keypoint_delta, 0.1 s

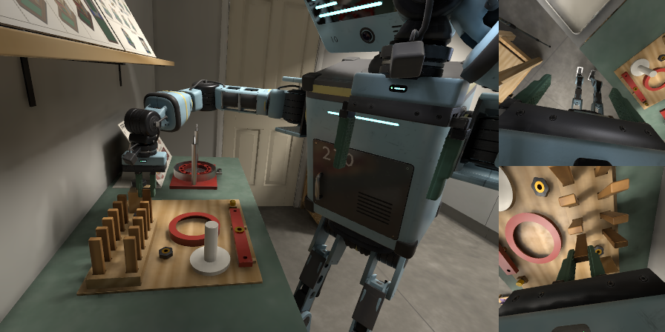R -273 358 702, 0 100 0, -99 0 -17, 23. L 185 110 324, 0 100 0, -69 0 72, 110. Base. Camera 494, 3 34 94, 100 -8 0

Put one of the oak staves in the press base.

R500471519478500496523500504 L500500500
